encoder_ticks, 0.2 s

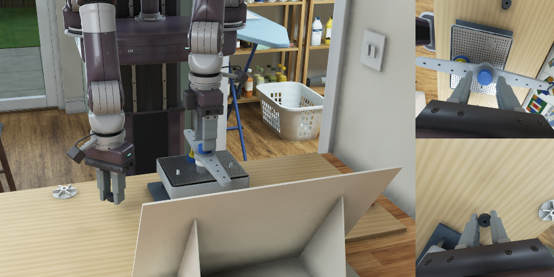R joints 2 52 29 73 1 26 -140, 496 -204 945, -1 1 -100, -67 -74 0, 25. L joints -23 43 23 74 -1 40 -65, 493 4 1051, 1 1 -100, 100 2 1, 48. Torso joints 890. Base. Camera 1502 -314 1519, -87 28 -40, 30 95 2
2072,2645,2381,2874,2055,2346,450,25,1782,2541,2310,2887,2040,2498,1308,48,890,0,0,2048

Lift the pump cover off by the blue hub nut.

2072,2685,2383,2848,2055,2327,449,0,1783,2551,2319,2886,2042,2477,1305,48,890,0,0,2048
